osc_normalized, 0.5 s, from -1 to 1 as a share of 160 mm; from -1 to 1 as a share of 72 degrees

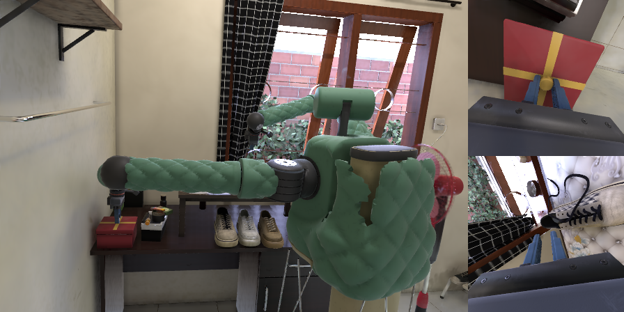R 697 -23 1183, 62 -34 -71, -62 34 -71, 20. L 777 662 829, 0 0 -100, -94 35 0, 24. Base. Camera -768 944 1457, 85 -50 -19, -50 -87 6

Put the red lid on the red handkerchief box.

[0.000, 0.000, 0.000, 0.000, 0.000, 0.000, 0.64, 0.001, 0.001, -0.065, 0.000, 0.000, 0.000, 1.00, 0.000, 0.000, 0.000]
